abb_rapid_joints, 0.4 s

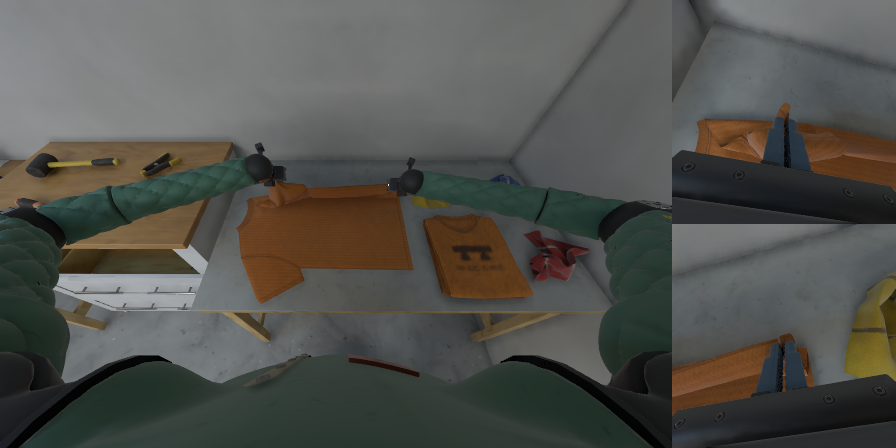R joints 62 50 -88 103 -155 56 -106, 847 -258 877, 68 0 -74, 0 -100 0, 5. L joints 59 52 -79 112 28 -65 70, 820 236 955, 67 0 -74, 0 -100 0, 3. Torso joints 803. Base. Head 0 53. Camera 137 0 1553, 60 0 -80, 0 -100 0
T_ROB_R: MoveAbsJ [61.8,50.3,-88.1,103.4,-155.3,56.1,-105.8], vmax, fine, tool0;
T_ROB_R: g_MoveTo 5.5;
T_ROB_L: MoveAbsJ [59.3,51.7,-78.5,111.8,28.2,-65.5,69.7], vmax, fine, tool0;
T_ROB_L: g_MoveTo 3.4;
Set_torso [802.8];
Set_base [0.0,0.0,0.0];
Set_head [0.0,52.7];

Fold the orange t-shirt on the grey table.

T_ROB_R: MoveAbsJ [59.2,50.9,-88.4,104.6,-161.3,55.4,-102.0], vmax, fine, tool0;
T_ROB_R: g_MoveTo 7.0;
T_ROB_L: MoveAbsJ [53.4,53.2,-80.5,114.4,17.8,-63.3,75.9], vmax, fine, tool0;
T_ROB_L: g_MoveTo 1.3;
Set_head [-0.1,52.6];
